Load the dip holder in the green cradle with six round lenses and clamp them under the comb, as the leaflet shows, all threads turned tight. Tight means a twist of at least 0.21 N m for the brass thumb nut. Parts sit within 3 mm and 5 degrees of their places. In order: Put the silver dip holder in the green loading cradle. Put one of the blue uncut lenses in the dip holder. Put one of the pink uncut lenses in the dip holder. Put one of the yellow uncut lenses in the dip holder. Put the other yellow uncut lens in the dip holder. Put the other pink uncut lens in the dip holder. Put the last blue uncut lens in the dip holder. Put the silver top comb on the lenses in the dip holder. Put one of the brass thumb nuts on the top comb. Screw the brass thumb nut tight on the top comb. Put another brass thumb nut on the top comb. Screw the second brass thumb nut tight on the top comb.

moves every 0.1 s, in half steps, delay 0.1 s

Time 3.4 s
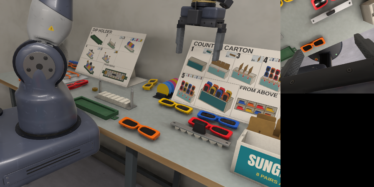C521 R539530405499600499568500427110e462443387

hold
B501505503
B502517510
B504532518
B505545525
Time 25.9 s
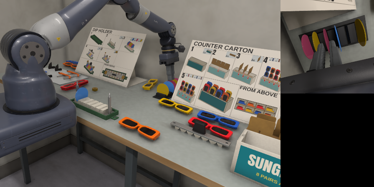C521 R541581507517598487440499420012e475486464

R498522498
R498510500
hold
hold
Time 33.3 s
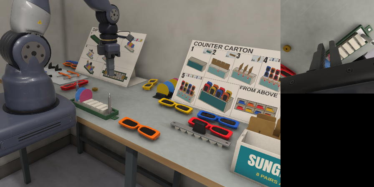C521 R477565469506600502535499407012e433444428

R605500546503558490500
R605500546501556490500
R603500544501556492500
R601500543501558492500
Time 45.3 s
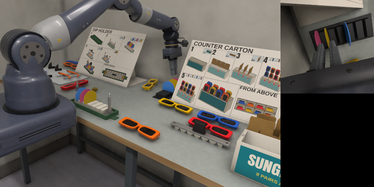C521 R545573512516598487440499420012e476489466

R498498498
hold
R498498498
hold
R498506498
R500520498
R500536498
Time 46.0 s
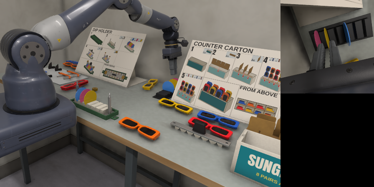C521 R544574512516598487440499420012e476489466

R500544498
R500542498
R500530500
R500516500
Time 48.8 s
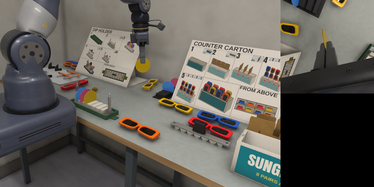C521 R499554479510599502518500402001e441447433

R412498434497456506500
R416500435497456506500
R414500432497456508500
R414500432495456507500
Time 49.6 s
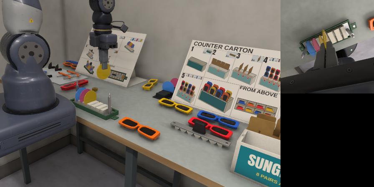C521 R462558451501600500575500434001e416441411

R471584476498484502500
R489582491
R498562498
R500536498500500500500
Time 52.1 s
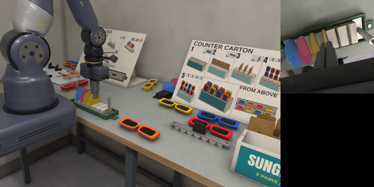C521 R458583448500600500579500439001e436445429

hold
hold
R500500500500500500511
hold
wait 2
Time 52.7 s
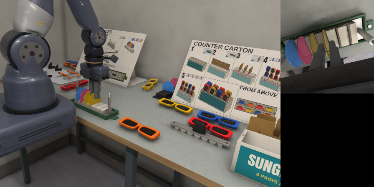C521 R458583448500600500579500439012e437445429

R500490498
R500474498
R504450502500502500500
R509424507500504500500
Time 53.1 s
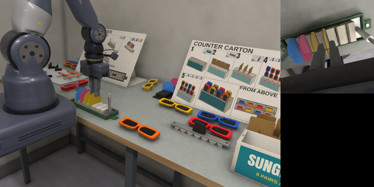C521 R459577448500600499579500439012e431443424

R527422522502514498500
R553446541502526498500
R575472558502536498500
R582490565504540497500
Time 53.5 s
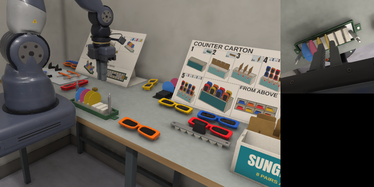C521 R469565456501600501567500426012e427442421

R582498565505542495500
R583500563503542494500
R584500565503542494500
R584500565503542494500
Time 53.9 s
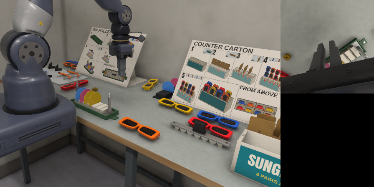C521 R487565471506600502540499409012e439446431

R583500563503540494500
R582500565503540494500
R583498563503540494500
R581498561501542492500
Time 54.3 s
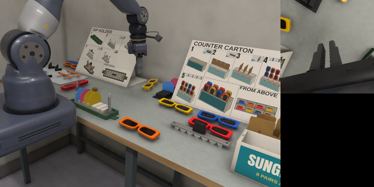C521 R506565485510600501511499401012e451453442

R581498561501542492500
R583500563501542494500
R581500561501540494500
R581498561499540494500
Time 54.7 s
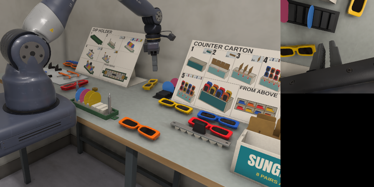C521 R524565498514599496479499402012e461464452

R581498561499540494500
R581498561499540494500
R577506558499538494500
R570520553499534494500
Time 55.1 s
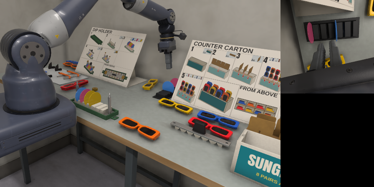C521 R542566512515598489450498413012e473483464

R549530539499526494500
R526534519501514496500
R509524505
R502512498
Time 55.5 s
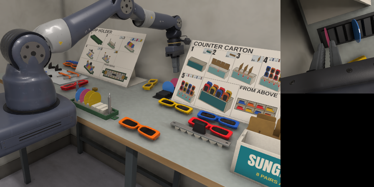C521 R549573517516598487440499420012e478498469

hold
hold
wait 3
R498496498
hold
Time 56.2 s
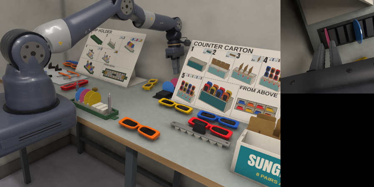C521 R549573517517598487440499420012e478497469

hold
hold
R498512498
R498528498
R498544498
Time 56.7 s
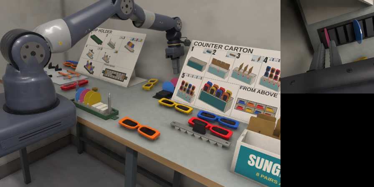C521 R549575517517598487440499420012e479498469

R498548498
R498538498
R500522500
R500510500
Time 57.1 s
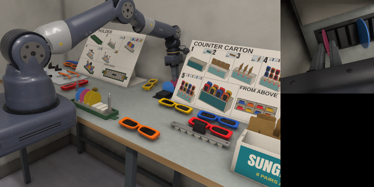C521 R549584517516598487440499420012e480502470

hold
hold
R498498498500500500488
R498498498
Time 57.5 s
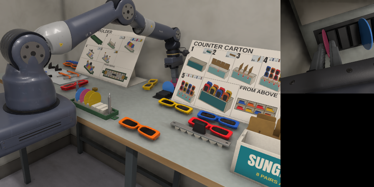C521 R549585517517598487440499420011e480502470

hold
hold
R500494498
R500478498
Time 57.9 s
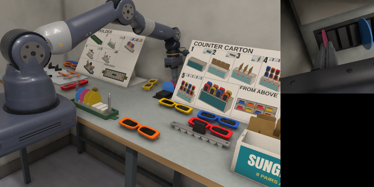C521 R549585517516598487440499420001e480502470

R498458498
R498428498
R497406496500498500500
R486398486500492500500
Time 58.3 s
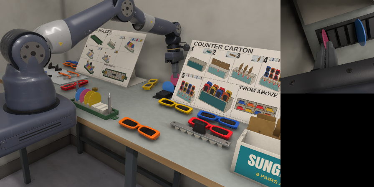C521 R549573517517598487440500420001e478496468

R471400474502486502500
R451428457501476504500
R433458441501464504500
R420480431501458504500
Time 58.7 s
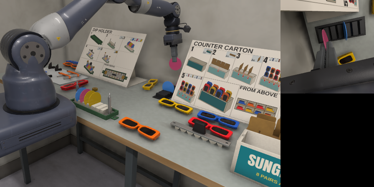C521 R541555510517598490453499412001e468474459

R418492429503458506500
R417500427501456506500
R417500427499456506500
R417500427499458508500
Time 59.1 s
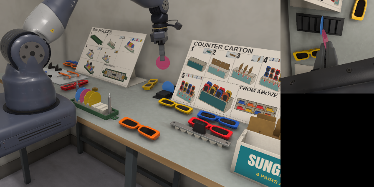C521 R523554495515599497484500401001e455457445

R415500425499456508500
R415500427499456508500
R415500427499456508500
R417500427497456506500
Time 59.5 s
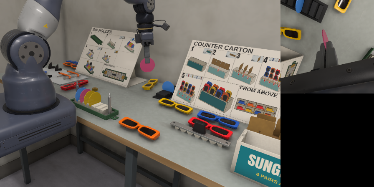C521 R504554480510599502517500401001e443447433

R415498425497456506500
R417498425497456508500
R417500425495456507500
R417500425495456505500
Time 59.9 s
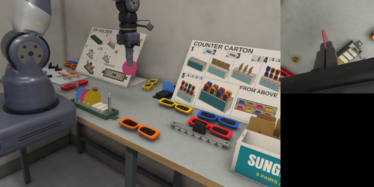C521 R486554463505600503549500413001e429442421

R419502427495458505500
R422520430495458505500
R431544437496462503500
R453570458496476503500
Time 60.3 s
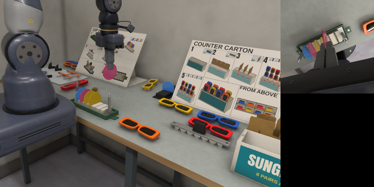C521 R468557448501600501574500432001e417441412

R477588479498488502500
R493578493
R498554498
R500528498500500500500
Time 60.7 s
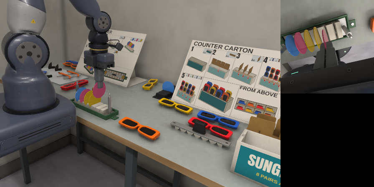C521 R463573444500600500579500439001e429442421

hold
R500500500
hold
hold
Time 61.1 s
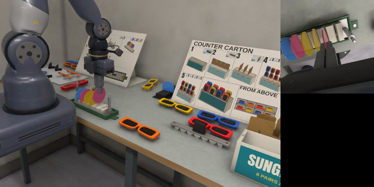C521 R463576444500600500579500439001e431442422

hold
R502500500
R504500501
hold
R500500500
hold
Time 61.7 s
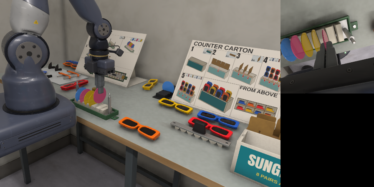C521 R463576444500600500579500439001e431443422

hold
R498510500
R498520500
R500524500
R500522500
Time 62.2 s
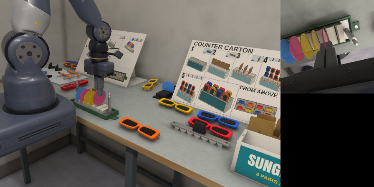C521 R463579444500600500579500439001e435444425

R500520500
R500518500
R500510500
hold
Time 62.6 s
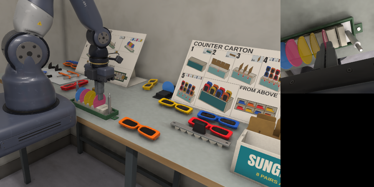C521 R463583444500600500579500439001e439445428

hold
R500500498500500500511
hold
R500500500
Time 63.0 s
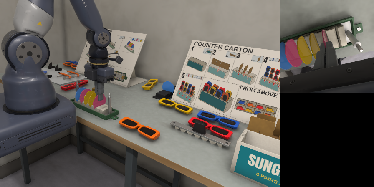C521 R463583444500600500579500439009e439445428

R500500500
R500496500
R500482500
R502462500
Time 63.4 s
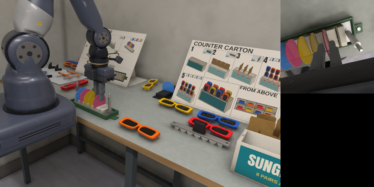C521 R463581444500600500579500439012e437444426

R507434505500504500500
R517418512502510500500
R540432533502526498500
R568460555502542496500
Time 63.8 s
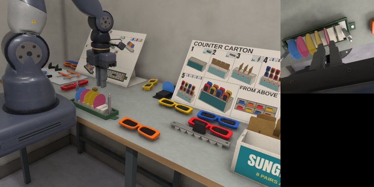C521 R468567448501600501573500432012e425441418

R582484565504548497500
R584496567505550495500
R584500567505552495500
R584500567505552493500
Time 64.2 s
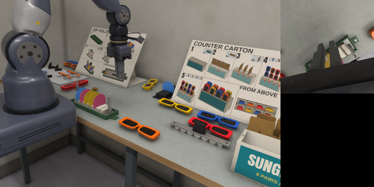C521 R486565462505600502542500409012e437444427

R584500565503550492500
R584500565501552492500
R584500565501552492500
R584498565501552492500
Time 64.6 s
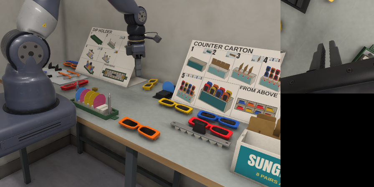C521 R504565477511599500505499400012e449451437

R584498565501552492500
R583500563501550492500
R583500563499550492500
R583500563497552492500
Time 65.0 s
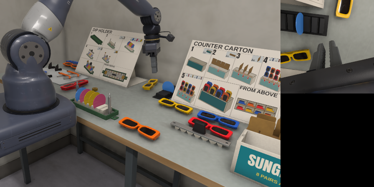C521 R523565491515599494467499406012e460461449

R573512556499548494500
R562526548499540494500
R541534529499524496500
R517534512500510498500
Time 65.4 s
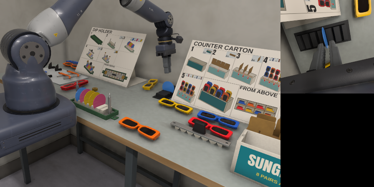C521 R537570501516598487441499419012e470475459

R504520501
hold
hold
hold
hold
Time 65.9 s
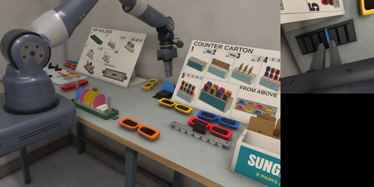C521 R537573502516598487440499420012e471477460

hold
R496498498
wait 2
R500498498
hold
R498500498
R498512498
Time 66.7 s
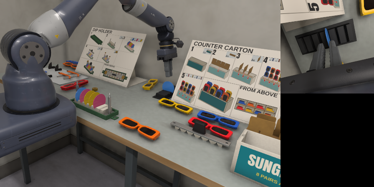C521 R537573501516598487440499420012e471477460

R498528498
R498542498
R498548498
R498538498
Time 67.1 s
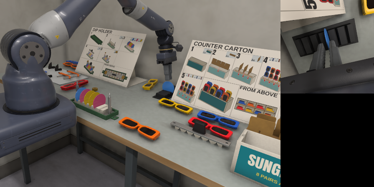C521 R537580501516598487440499420012e473480461

R500522498
R500510498
hold
hold
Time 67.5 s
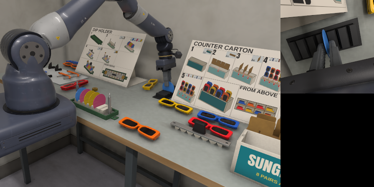C521 R537585501516598487440499420012e474482462

hold
R498498498500500500488
hold
hold
hold
